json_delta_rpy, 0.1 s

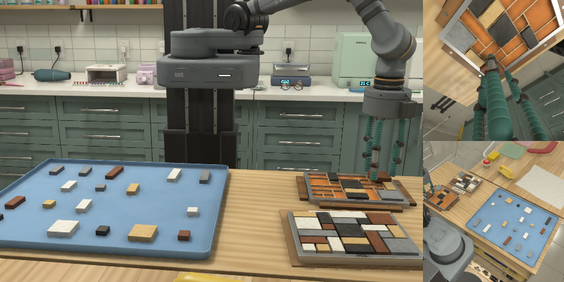R 346 496 38, 1 0 -100, 2 -100 0, 52. Base. Camera 1324 215 406, -95 -12 -30, -12 99 0

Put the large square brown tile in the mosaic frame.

{"arm": {"position": {"x": -0.3, "y": 0.2, "z": -2.6}, "grip": 0.33}}
